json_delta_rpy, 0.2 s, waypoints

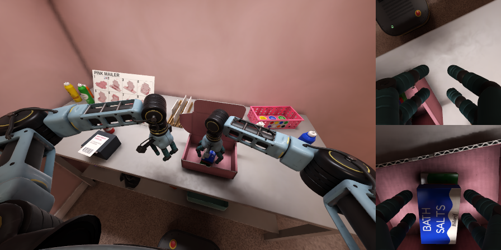R 469 2 51, 0 0 -100, 18 98 0, 68, tips 19 -42 131, 19 42 132, -19 41 131, -19 -41 131. L 382 183 135, 0 1 -100, 42 91 1, 23, tips 19 20 131, 19 -20 131, -19 -20 131, -19 20 131. Base. Head 14 45. Camera 133 21 572, 69 17 -71, 25 -97 0

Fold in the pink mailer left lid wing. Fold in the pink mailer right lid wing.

{"right": {"grip": 0.64, "thumb": {"thumb_x": 0.0, "thumb_y": -1.6, "thumb_z": 0.0}, "index": {"index_x": 0.0, "index_y": 2.0, "index_z": -1.0}, "middle": {"middle_x": 0.0, "middle_y": 3.0, "middle_z": -0.2}, "ring": {"ring_x": 0.0, "ring_y": -3.1, "ring_z": -0.1}}, "left": {"position": {"x": 0.1, "y": 0.0, "z": 0.0}, "rotation": {"roll": 0.0, "pitch": 0.1, "yaw": 0.0}, "thumb": {"thumb_x": 0.0, "thumb_y": 0.2, "thumb_z": 0.1}, "index": {"index_x": 0.0, "index_y": -0.3, "index_z": 0.3}, "middle": {"middle_x": 0.0, "middle_y": -0.4, "middle_z": 0.1}, "ring": {"ring_x": 0.0, "ring_y": -0.3, "ring_z": 0.1}}, "head": {"pan": -0.1, "tilt": 0.0}}
